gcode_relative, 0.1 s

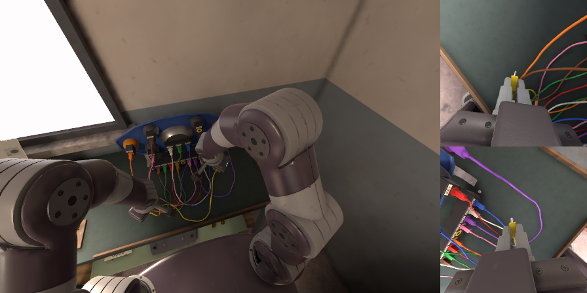R 399 -129 127, 28 -19 -94, -71 -70 -7, 12. L 332 168 63, 25 24 -94, 73 -69 2, 12. Base. Camera 16 -23 699, 64 -19 -75, -29 -96 0

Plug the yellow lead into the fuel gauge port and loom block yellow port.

T1 G91 G1 X11.6 Y3.4 Z9.8 A0.4 B-0.2 C5.3 S0.0
T2 G91 G1 X1.1 Y-25.4 Z1.8 A-0.4 B0.1 C-5.9 S0.0
